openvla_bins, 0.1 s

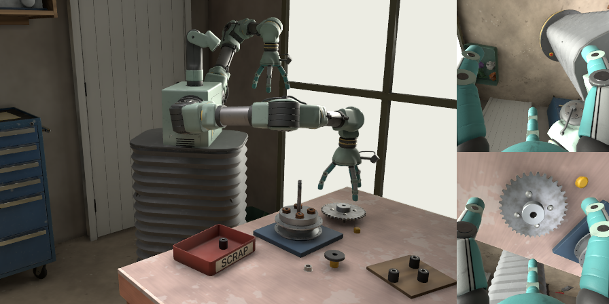R 397 126 1567, 0 97 26, -76 16 -62, 142, tips 0 -82 147, 71 41 147, -70 40 147. L 176 -275 1943, 0 97 26, -17 25 -95, 142, tips 0 82 147, 71 -41 147, -71 -41 147. Base. Camera 636, 0 -97 -26

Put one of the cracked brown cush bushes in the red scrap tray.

126 125 126 127 135 129 255 128 133 128 125 126 128 131 126 128 128 128 128 128 128 128 255 128 128 128 128 128 128 128 128 128 128 128 128
